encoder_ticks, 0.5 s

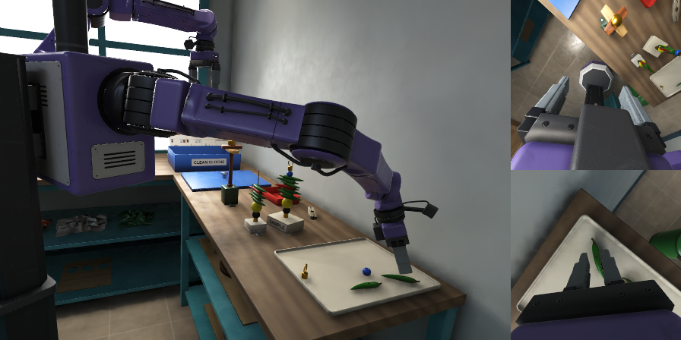R joints 79 73 76 72 -90 -72 -77, 508 -624 46, 11 -36 -93, -96 -29 0, 26. L joints 153 3 31 72 16 -104 61, 522 92 444, 0 0 -100, 0 -100 0, 94. Torso joints 766. Base. Camera -279 -709 426, 80 56 -23, 58 -81 6
2949,2877,2913,2872,1027,1232,1169,26,3789,2083,2405,2871,2233,870,2743,94,766,0,0,2048

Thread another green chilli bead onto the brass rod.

2926,2854,2895,2843,1018,1280,1164,26,3788,2082,2405,2869,2234,869,2743,94,766,0,0,2048
